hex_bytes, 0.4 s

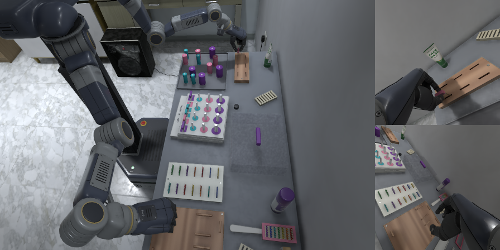R -144 634 139, 0 100 0, 95 0 31, 17, tips 15 24 124, 15 69 126, 6 44 74, -10 40 66, -21 39 60. L 173 803 1009, 4 100 0, -99 4 9, 0, tips 15 -37 124, 16 -56 125, 6 -44 70, -10 -41 62, -21 -40 56. Base. Camera 881, -10 82 56, 99 12 0

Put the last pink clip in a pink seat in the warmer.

800800800800800800D1B80080080080080080080080080080080080080080080098F8DD495800800800FF68008008008008008008017FE7D88018007E47FA7FC7E1800800800
